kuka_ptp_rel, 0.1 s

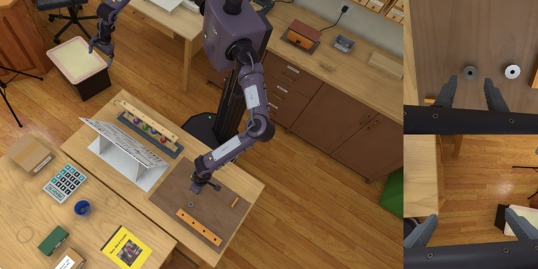R joints 96 45 -108 81 -62 -7 -92, 633 -282 1112, 34 -3 -94, 57 -79 24, 110. L joints 83 77 -125 82 -48 3 40, 371 524 927, 0 0 -100, 84 54 0, 43. Torso joints 923. Base. Camera 641 887 2326, -25 -40 -88, -92 38 9

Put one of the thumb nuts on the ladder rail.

L: PTP_REL {A1 -1.24, A2 -0.92, A3 -0.11, A4 -0.94, A5 1.27, A6 0.36, A7 0.32}
